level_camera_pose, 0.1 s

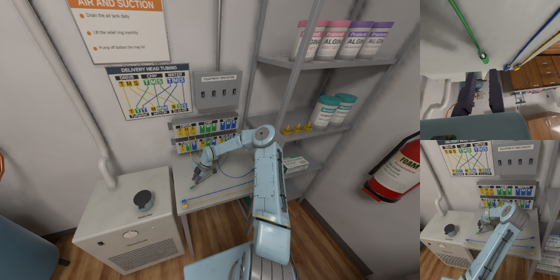R -80 681 516, -43 84 -33, 61 0 -79, 22. Camera 735, 0 59 81, 100 0 0
R480670379457584467561500421022

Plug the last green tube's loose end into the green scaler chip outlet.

R478673378457584467561500421022
